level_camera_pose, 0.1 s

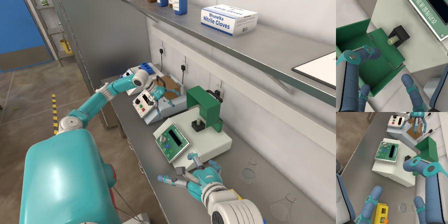R 38 475 304, -28 48 83, 96 7 28, 126, tips 0 -94 110, 30 0 123, 0 62 123, -30 0 123. L -23 631 809, 68 72 -10, -69 59 -43, 126, tips 0 91 112, 30 0 123, 0 -63 123, -30 0 123. Camera 940, -4 65 76, 100 6 0
R510619326472548583596507528126t500500500i500500500m500500500r500500500 L494658452568572490431559457126t500500500i500500500m500500500r500500500

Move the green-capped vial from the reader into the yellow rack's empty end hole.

Rm500500501 L503666452567574498429562466126
